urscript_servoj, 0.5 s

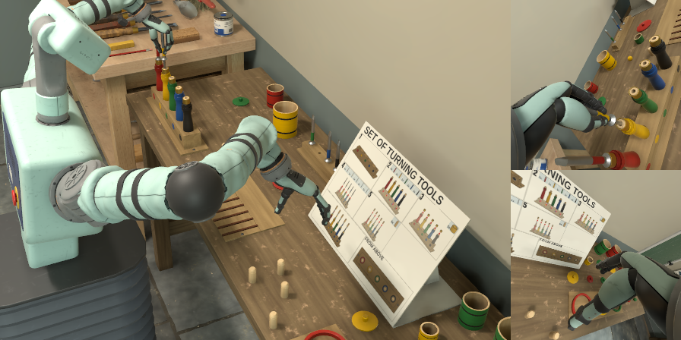R joints 133 88 -120 126 -134 92 -106, 462 -322 266, 0 0 -100, 78 -63 0, 81, tips 13 -10 103, 18 89 104, 3 90 105. L joints 27 94 -13 61 145 -83 -30, 462 616 231, 3 2 -100, -88 47 -2, 0, tips 13 -33 105, 21 -47 105, 5 -45 106. Torso joints 236. Base. Camera -66 -1263 1146, 33 74 -58, 91 -41 0
servoj([2.3227, 1.5439, -2.0987, 2.2013, -2.3377, 1.6075, -1.8545]) # right
rq_move(0) # right
set_thumb([0.013, -0.010, 0.103]) # right
set_index([0.018, 0.089, 0.104]) # right
set_middle([0.003, 0.090, 0.105]) # right
servoj([0.4633, 1.6425, -0.2330, 1.0711, 2.5233, -1.4547, -0.5205]) # left
rq_move(255) # left
set_thumb([0.013, -0.033, 0.105]) # left
set_index([0.021, -0.047, 0.105]) # left
set_middle([0.005, -0.045, 0.106]) # left
set_torso([0.236])
set_base([0.000, 0.000, 0.0000])

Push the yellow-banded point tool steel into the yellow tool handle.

servoj([0.4478, 1.6362, -0.2290, 1.0769, 2.5184, -1.4388, -0.5306]) # left
set_thumb([0.014, -0.047, 0.100]) # left
set_index([0.018, -0.041, 0.104]) # left
set_middle([0.005, -0.039, 0.103]) # left
